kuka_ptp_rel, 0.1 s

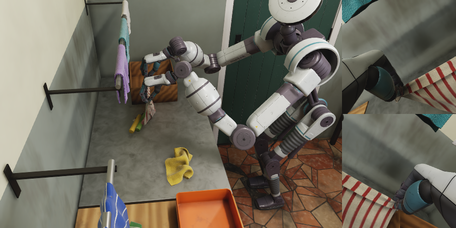R joints 76 23 -34 105 14 -84 37, 872 -111 1052, 35 0 -94, 94 -1 35, 0, tips 19 48 154, 30 61 154, 6 60 154. L joints 72 18 -26 104 11 -86 28, 876 120 1048, 33 0 -95, -95 0 -33, 0, tips 21 -47 153, 26 -64 155, 6 -61 154. Torso joints 438. Base. Camera 867 1406 1913, -7 -79 -60, -100 9 -1

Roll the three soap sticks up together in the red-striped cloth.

R: PTP_REL {A1 0.61, A2 0.01, A3 0.23, A4 0.05, A5 0.38, A6 0.05, A7 -0.21}
L: PTP_REL {A1 0.71, A2 -0.20, A3 0.16, A4 -0.04, A5 -0.02, A6 -0.36, A7 0.02}
SET_torso({t1 -0.8})
